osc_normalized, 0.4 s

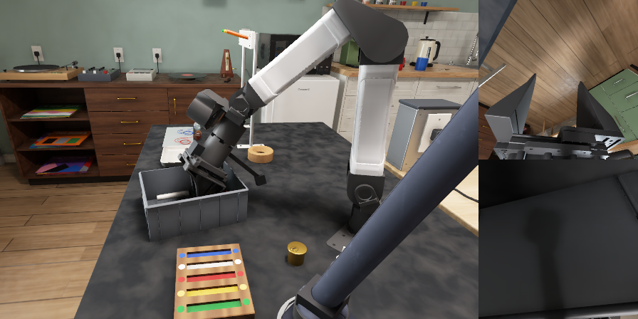R 352 -104 19, 23 55 -80, -92 40 2, 28. L 397 295 127, 1 -1 -100, 5 100 -1, 75. Camera -97 252 381, 63 -66 -41, -72 -70 3

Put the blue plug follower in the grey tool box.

[-0.040, -0.020, 0.011, -0.025, 0.046, 0.000, 0.27, 0.000, 0.000, 0.000, 0.000, 0.000, 0.000, -1.00]
